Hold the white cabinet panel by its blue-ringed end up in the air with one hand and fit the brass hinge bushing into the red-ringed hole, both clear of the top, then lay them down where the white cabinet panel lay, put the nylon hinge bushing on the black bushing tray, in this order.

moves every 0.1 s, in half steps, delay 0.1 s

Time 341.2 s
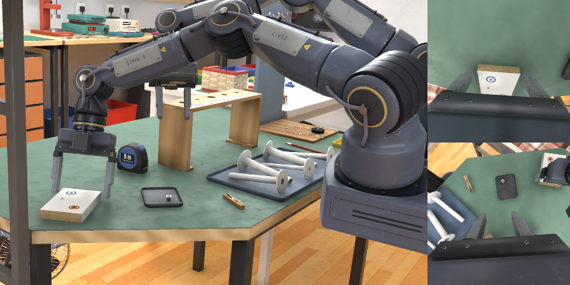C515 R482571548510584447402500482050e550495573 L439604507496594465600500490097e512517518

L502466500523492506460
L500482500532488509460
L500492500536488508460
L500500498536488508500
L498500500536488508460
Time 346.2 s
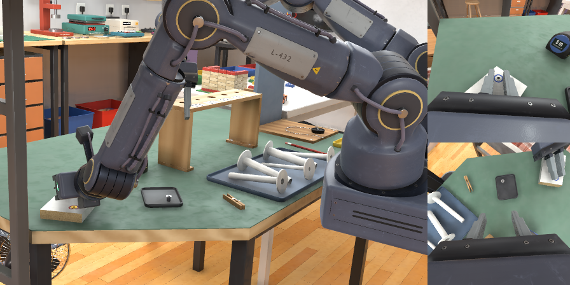C515 R482571548510584447402500482050e550495573 L434601506451540578585500553012e495508446

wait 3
L502496502
L502490502
L502484502
L502478500
L502474500
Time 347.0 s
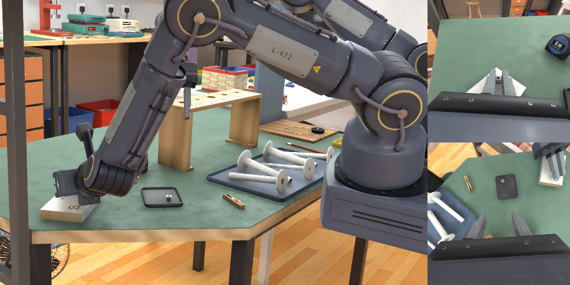C515 R482571548510584447402500482050e550495573 L434600506451541577585500553012e496506446

L504468501
L515468506500502500500
L530468509500504500500
L558480518500508500500
L582494527500512500500
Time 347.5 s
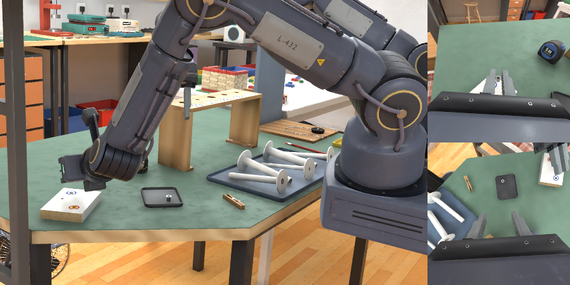C515 R482571548510584447402500482050e550495573 L438593507453541578586500552012e498500446

L599500534500516500500
L603500533500516500500
L605500535500518500500
L603502533500518500500
L591512531500514500500
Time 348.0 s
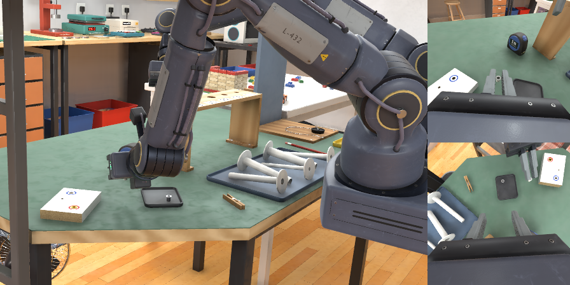C515 R482571548510584447402500482050e550495573 L463593515464541584592500540012e501495445

L573524524500512500500
L547536514
L519538505
L504532501
L502520500
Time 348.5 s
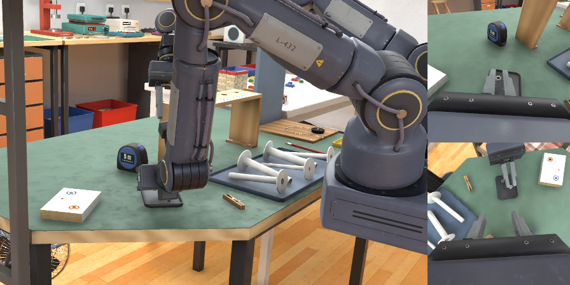C515 R482571548510584447402500482050e550495573 L475600519470541586594500533012e498500446

L500508500
hold
hold
hold
L502498500500500500512
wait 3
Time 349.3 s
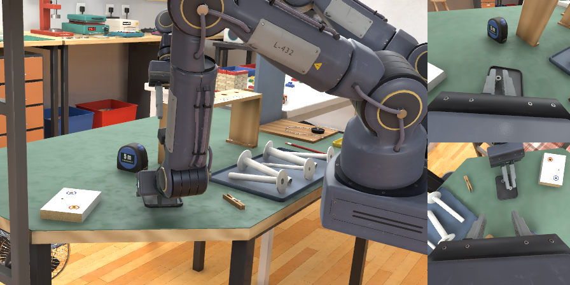C515 R482571548510584447402500482050e550495573 L475602519470541586594500533012e497503447

hold
hold
L502488500
L504470499498500500500
L507448493491500497527
L509432482483500495500
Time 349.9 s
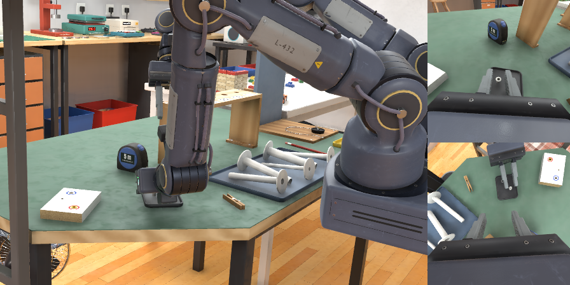C515 R482571548510584447402500482050e550495573 L475600518470541586594500533024e498501446

L512422474478500492500
L511422470474500492500
L512434474476500492500
L509452480483500495500
L506470489489500496500
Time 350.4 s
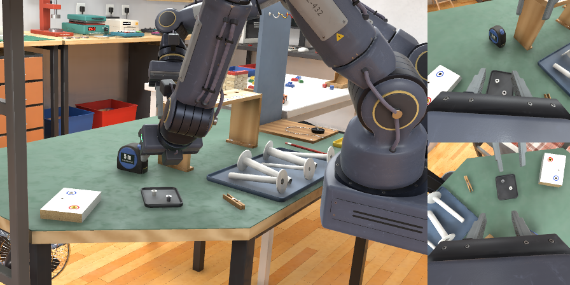C515 R482571548510584447402500482050e550495573 L477582512472558577594500534051e515476446

L503486495
hold
hold
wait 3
L504500501
hold
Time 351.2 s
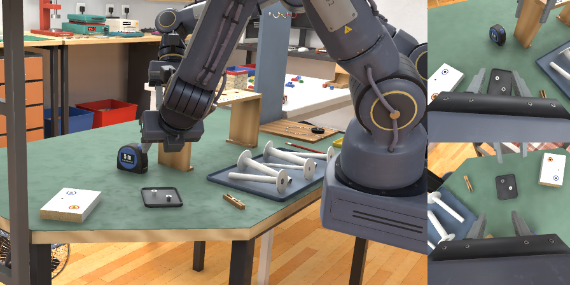C515 R482571548510584447402500482050e550495573 L478579511474562574594500534051e520472446

hold
hold
hold
hold
hold
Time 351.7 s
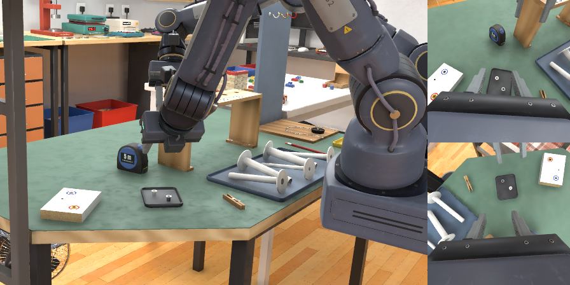C515 R482571548510584447402500482050e550495573 L478579511474562574594500534051e520472446

hold
hold
hold
hold
hold
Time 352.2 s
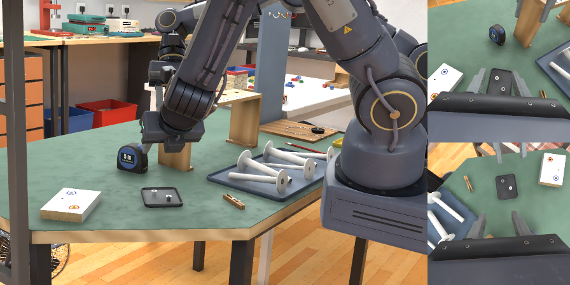C515 R482571548510584447402500482050e550495573 L478579511474562574594500534051e520472446

done
